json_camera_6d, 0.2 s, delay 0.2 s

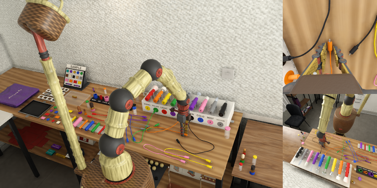R 285 258 1864, 10 82 56, -53 52 -66, 22. Base. Camera 1319, -11 -82 -57
{"arm": {"position": [0.285, 0.258, 1.864], "rotation": [0.840, 0.232, -0.491, -0.533, 0.523, -0.665], "gripper": 0.022}, "base": [0.000, 0.000, 0.000]}

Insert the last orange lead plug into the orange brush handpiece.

{"arm": {"position": [0.285, 0.258, 1.863], "rotation": [0.840, 0.232, -0.491, -0.533, 0.523, -0.665], "gripper": 0.000}, "base": [0.000, 0.000, 0.000]}
